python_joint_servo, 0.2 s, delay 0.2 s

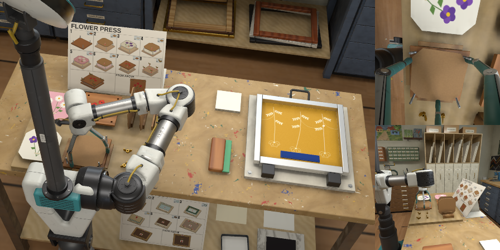R joints 100 22 -95 133 92 -85 136, 377 45 44, 0 -1 -100, 91 -41 1, 159, tips 0 -83 201, 76 45 200, -74 44 200. Torso joints 307. Base. Camera -742 -410 1695, 62 3 -78, 12 -99 6
arm.servo_j([1.748, 0.380, -1.659, 2.328, 1.609, -1.482, 2.368])
arm.gripper.move(0.159)
arm.move_thumb(0.000, -0.083, 0.201)
arm.move_index(0.076, 0.045, 0.200)
arm.move_middle(-0.074, 0.044, 0.200)
torso.move(0.307)
base.move(0.000, 0.000, 0.000)

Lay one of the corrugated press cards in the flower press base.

arm.servo_j([1.770, 0.384, -1.632, 2.328, 1.648, -1.495, 2.364])
arm.gripper.move(0.165)
arm.move_thumb(0.000, -0.087, 0.200)
arm.move_index(0.079, 0.047, 0.200)
arm.move_middle(-0.078, 0.046, 0.200)
